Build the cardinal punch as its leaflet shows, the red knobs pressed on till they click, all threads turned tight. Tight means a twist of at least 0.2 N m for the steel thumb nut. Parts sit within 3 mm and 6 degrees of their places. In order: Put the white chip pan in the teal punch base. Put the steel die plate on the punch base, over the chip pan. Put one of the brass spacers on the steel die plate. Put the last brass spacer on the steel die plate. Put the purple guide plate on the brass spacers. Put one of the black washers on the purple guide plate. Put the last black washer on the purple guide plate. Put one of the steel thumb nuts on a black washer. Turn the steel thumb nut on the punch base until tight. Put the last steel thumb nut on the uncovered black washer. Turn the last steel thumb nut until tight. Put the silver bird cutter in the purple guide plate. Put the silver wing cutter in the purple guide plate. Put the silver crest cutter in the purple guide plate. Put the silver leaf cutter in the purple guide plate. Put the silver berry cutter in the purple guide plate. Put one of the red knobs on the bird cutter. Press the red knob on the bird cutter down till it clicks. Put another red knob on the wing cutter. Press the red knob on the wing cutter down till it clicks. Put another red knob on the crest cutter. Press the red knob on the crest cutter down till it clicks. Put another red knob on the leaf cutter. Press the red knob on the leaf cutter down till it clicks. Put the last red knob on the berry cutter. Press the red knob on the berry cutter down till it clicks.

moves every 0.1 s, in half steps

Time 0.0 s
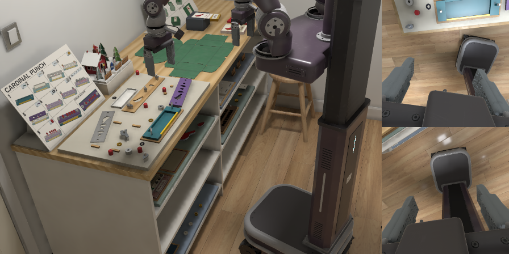C534 R542688671501600500564500577094e582574675 L462679608499600500564500577094e514576606

R502498501 L504498502
B500500502
B501499507
R504500500 L503498499 B503499513
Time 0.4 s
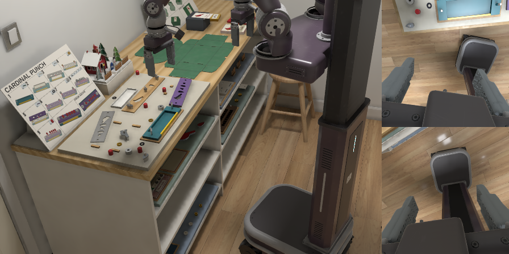C534 R541688671501600500563500578094e582574675 L463679606499600500563500578094e515576605

B505498520
B506498527
L502498501 B507497534
B508496540
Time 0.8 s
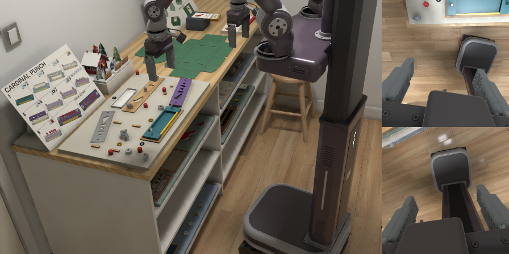C534 R537688668501600500556500583094e577574676 L464679597499600500556500583094e515576601

B510496546
B511496551
R502498501 B512495557
B513495562
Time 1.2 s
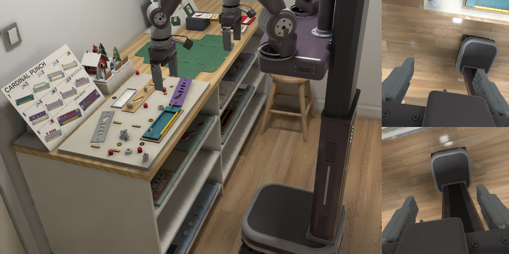C534 R529688662501600500542500591094e568574676 L468679580499600500542500591094e519576593

B514495567
B515494571
B516494574
B517494579
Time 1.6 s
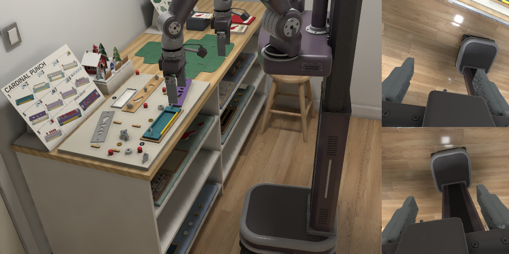C534 R520688652501600500522500598094e556574674 L479679559499600500522500598094e525576582

B517493581
B518493583
B519493585
B518493585
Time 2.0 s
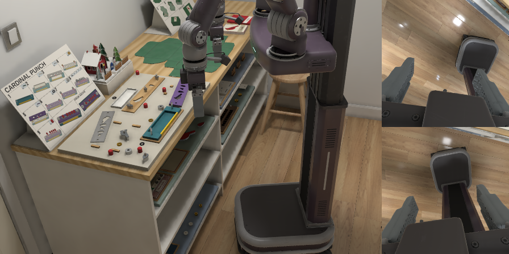C534 R513688638501600500497500600094e543574669 L496679538499600500497500600094e535576572

B518493586
B519494586
B519494587
B518493586
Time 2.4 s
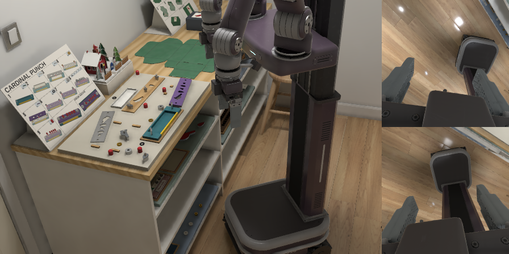C534 R510688623501600501472500596094e531574660 L518679521499600500471500596094e547576564

B518493584
B518493582
B517494579
B516494574
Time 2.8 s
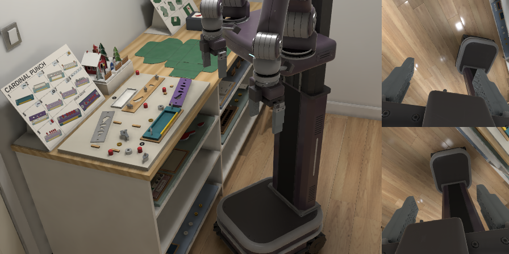C534 R510688608500600501450500587094e522574649 L542679512500600500450500586094e561576560

B515494570
B514495568
B513495563
B512495558
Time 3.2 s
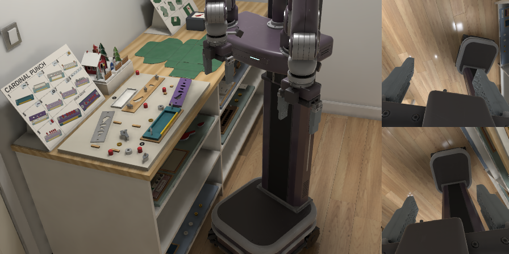C534 R513688596500600501434500575094e517574638 L564679508500600500434500575094e573576559

B511495552
B510496547
B509497541
B507497534
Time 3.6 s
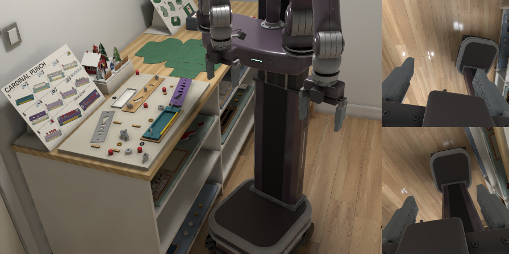C534 R516688589500600501425500566094e514574630 L578679508500600499424500565094e581576560

B506497528
B504498520
B503499514
B502500507
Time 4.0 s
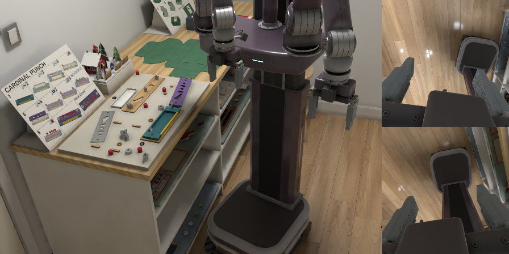C534 R518688586500600501421500562094e513574626 L584679509500600499421500561094e584576561

hold
hold
hold
hold
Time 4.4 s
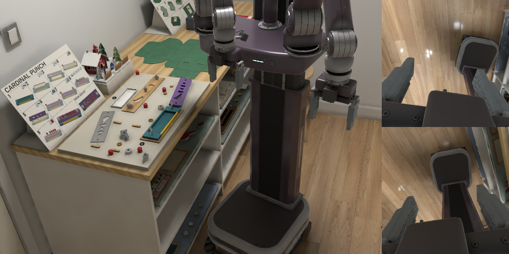C534 R518688586500600501421500562094e513574626 L585679508500600499421500561094e585576561

R483506523500498500500
R463514543500498500497
R444522562500496500500
R429528580500494500500
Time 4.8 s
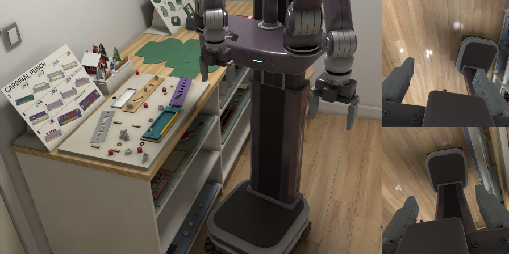C534 R509692595501600501420500560091e510573628 L584679508500600499421500561094e585576561

R420530589499494502500
R416532594499494502497
R416532594501492503500
R429528580501494503500e453514521 Le500498500
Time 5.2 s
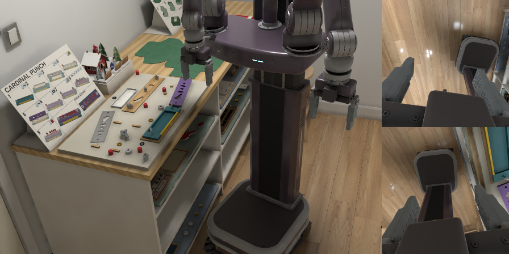C534 R492699614501600500417501555088e500574632 L584679509500600499421500561094e585576560

R461516548
hold
R498498504
hold
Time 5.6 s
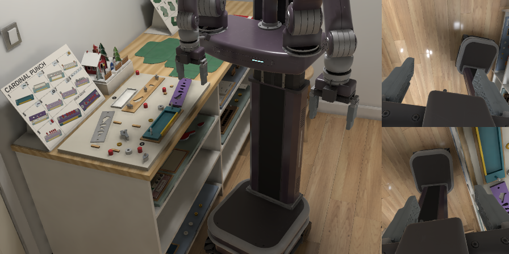C534 R489700618500600500416500555088e496575634 L585679509500600499421500561094e585576560

hold
hold
R498498505
hold
